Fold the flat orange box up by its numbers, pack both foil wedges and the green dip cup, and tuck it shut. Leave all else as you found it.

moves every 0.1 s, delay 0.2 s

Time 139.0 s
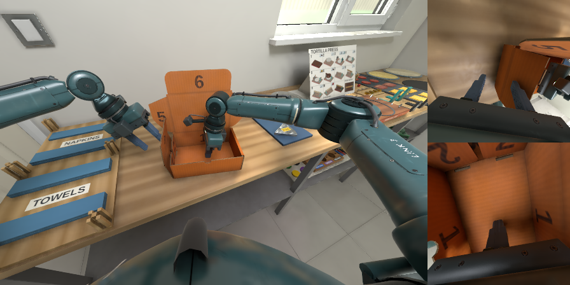C542 R493601344482598497484500599000e572544317 L453581336543590507589457513055e381534276

L526513505499500507500
L522515504499500511500
L516518503503499516500
L509519502508497519495
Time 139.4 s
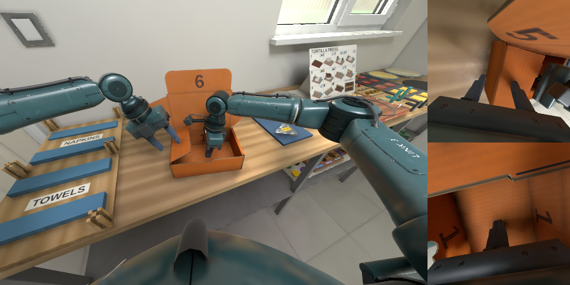C542 R493601344482598497484500599000e572544317 L464585338534594506593466514055e389532285

L504517503512497521500e521483514
L500515504514498521488e522482513
L497512504515499520500
L496512505516499517493
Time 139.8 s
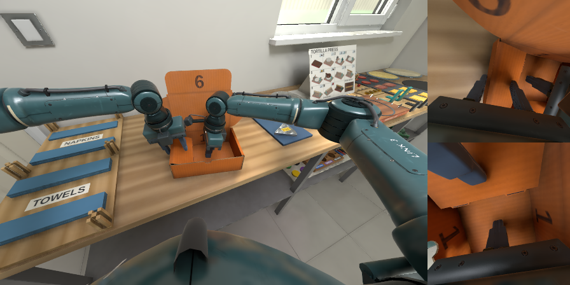C542 R493602344482598497484500599000e572544317 L466592338504597522599492514042e398526292

L496515505515500511496
L498519504513501505500
L498520503510501501494
L498516502506500499493
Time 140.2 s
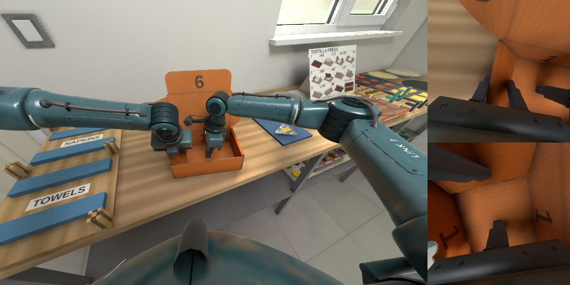C542 R493601344482598497484500599000e572544317 L465597340488589544599506514038e403525294

L500511502
L499508501500500500482
L497506501499500499500
L496506500499500500490
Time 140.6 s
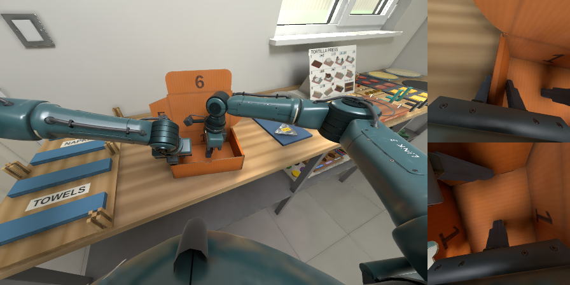C542 R493601344482598497484500599000e572544317 L465600340490586550599503515027e402528294

L496505500499501501490
L495503500
L495500500
L498498500498500501495
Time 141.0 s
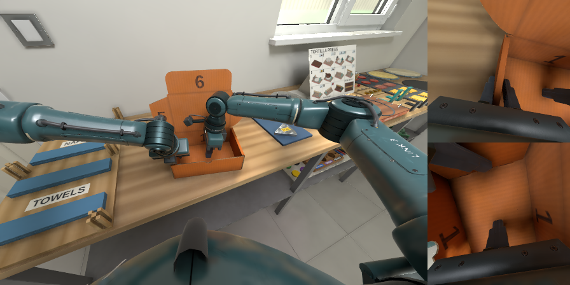C542 R493601344482598497484500599000e572544317 L463600340492586550599501514013e399528293

hold
L500498501
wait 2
L500507501
L500515501e504504503
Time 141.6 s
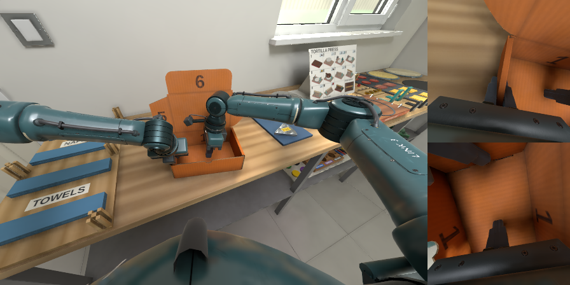C542 R493601344482598497484500599000e572544317 L462600340491586550599502515009e399528292

L500522500499501501500
L500527500
L500526500498501500503
L499524500498502500497
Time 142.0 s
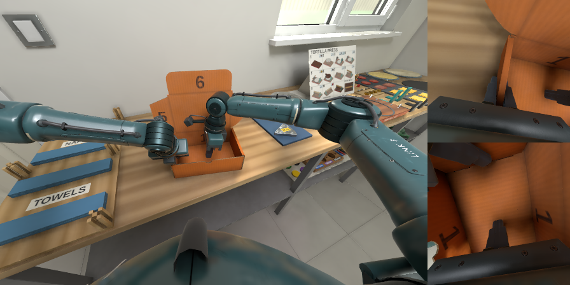C542 R493602345482598498484500599000e572544317 L462601341490586551599502515010e400528294

hold
L499522501
hold
hold
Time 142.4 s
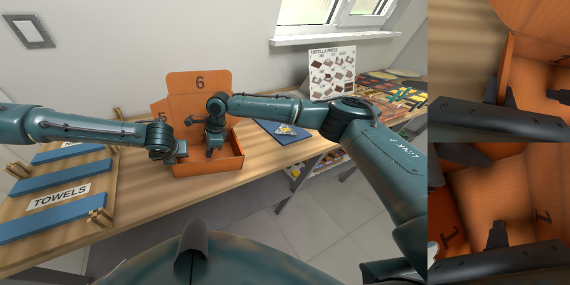C541 R493602345482598498484499599000e572544317 L462602340491587549599502515009e400529294

L500510501501501500519
R501508500 L500496500499501499500
R505484501499500496500 L500474498494501498500
R510456501500502494540e499471500 L500451492488500496540e491473488
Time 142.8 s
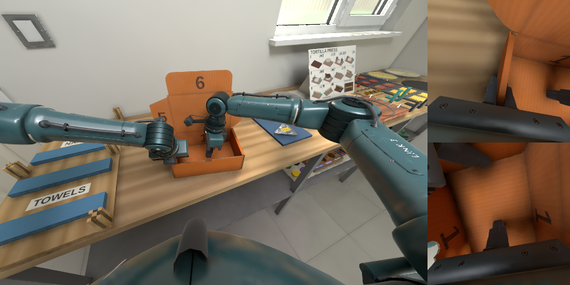C542 R493601344482598497484500599000e572544317 L463602340492588548599501515018e399528292

R513440499501513494540e504462498 L496441477482500496540e487469483
R520447496500525493540e509466496 L489442463479500496540e485472479
R529458491499537493540e519473492 L484452453480501497540
R537464485499545494540e528476488 L479462447483501498535
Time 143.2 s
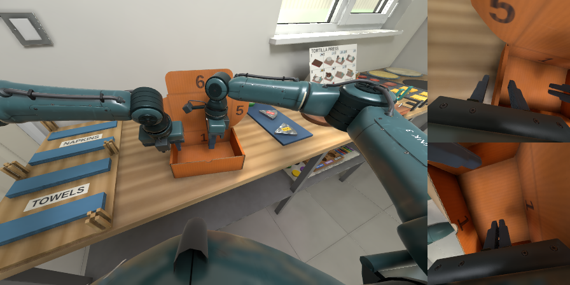C542 R498584343490600499497501600013e573531316 L461581333497596529599499515051e394517285

R542470480499547495540e533480485 L472473441485500498500
R545476477499547496540e538484481 L469481441487500498500
R549480473499546498540e545488475 L478490461491500499500
R553483470499545500537e550494469 L491497484
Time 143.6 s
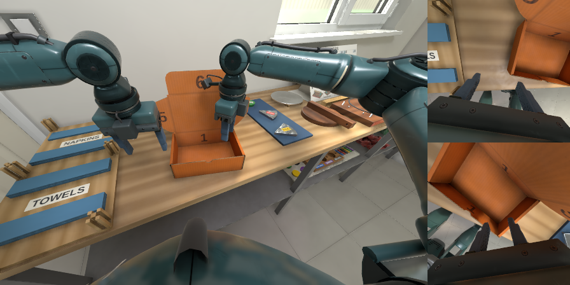C542 R514569337498600500557501582049e587522309 L451566310501600506599498514087e382514271

R558487466499544500500e553499462
R557491465499541500500e551502457
R536496476500526500500
R513500491
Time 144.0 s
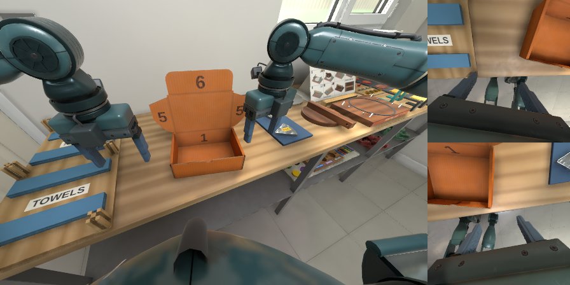C542 R537562323499600500595501530085e609521293 L448564303501600500599499514090e380514268

L500502501
hold
hold
hold
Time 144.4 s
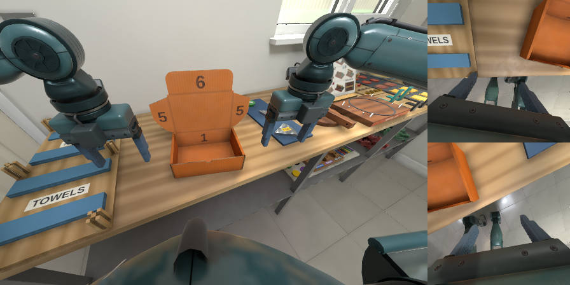C542 R543561319499600500599501515090e612521290 L448564303501600500599499514090e380514269

L499500499
L499500498
R500500500
hold
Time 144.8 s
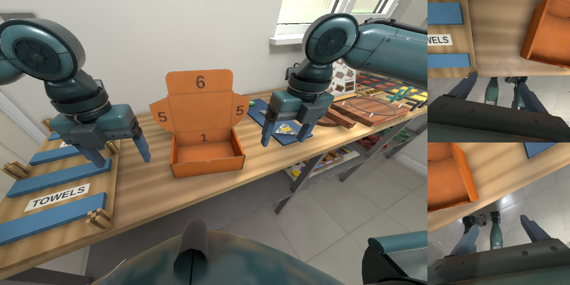C542 R543561319499600500599501515090e612521291 L448564303501600500599499514090e380514268

hold
B500499501
B500497503
B499495506
B499492510
B499488513
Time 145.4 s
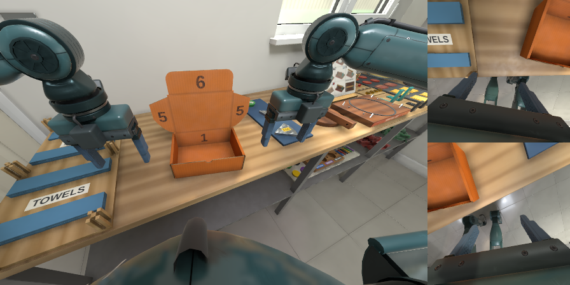C542 R543561319499600500599501516090e612521291 L448564303501600500599499514090e380514268

B498485517
B498482520
B498480523
B498477525
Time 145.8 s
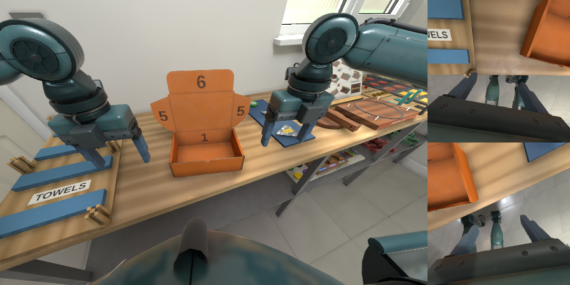C542 R543561319499600500599501516090e612521291 L447564303501600500599499514090e381514267

B497475528
B497472531
B497470534
B497468536
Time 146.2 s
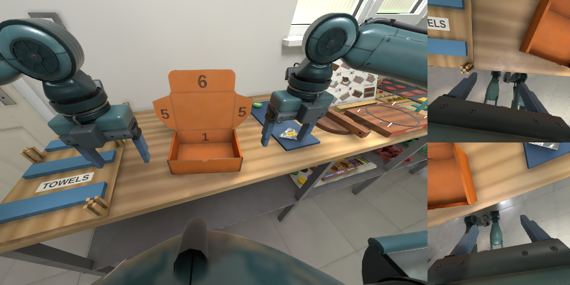C542 R543561319499600500599501516090e612521292 L448564303501600500599499514090e381514267

B497467538
B497465540
B497463542
B497462543
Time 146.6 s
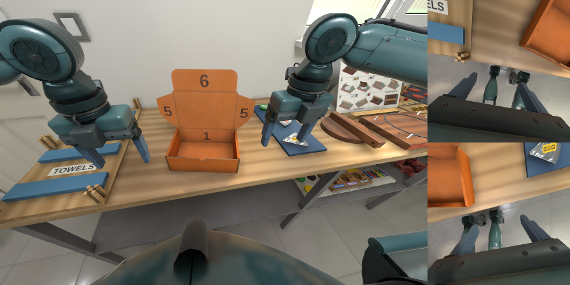C542 R543561319499600500599501516090e613521292 L448564303501600500599499514090e381514266

B497461544
B497461545
B496460545
B496460545
